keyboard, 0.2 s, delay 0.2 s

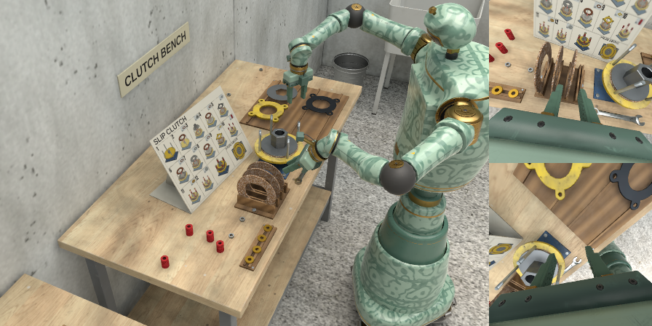R 199 1082 1736, 0 100 0, 84 0 54, 56. L 145 1115 1348, -65 70 30, 42 0 91, 30. Base. Camera 1273, 0 63 78, 100 1 0

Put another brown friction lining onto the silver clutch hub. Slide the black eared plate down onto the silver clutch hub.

R> d26 f17 w29 e7 x3
